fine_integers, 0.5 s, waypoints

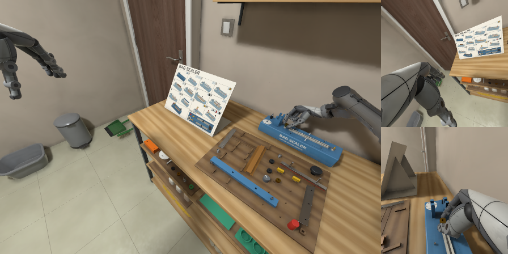R 763 -456 86, -9 52 -85, 97 22 4, 5, tips 16 35 134, 17 64 135, 6 47 79, -11 43 70. L 473 399 414, 0 0 -100, -100 0 0, 104, tips 9 10 133, 25 -112 135, 6 -113 135, -11 -113 131. Base. Camera 140 5 569, 76 5 -65, 6 -100 0
76258,-45609,8564,-16621,-21069,-5155,481,1590,3458,13442,1743,6440,13527,637,4677,7938,-1078,4338,7025,47271,39888,41379,22205,-22202,-27,10370,876,1000,13306,2487,-11244,13485,649,-11259,13531,-1133,-11326,13128,0,0,0

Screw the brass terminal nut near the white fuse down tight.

76325,-45698,8561,-20136,-18520,-6010,0,1678,4737,13090,1812,5544,13222,722,4685,7372,-1077,4392,6410,47322,39865,41369,22209,-22208,-11,10370,876,1001,13306,2488,-11244,13485,650,-11259,13531,-1132,-11326,13128,4,2,5
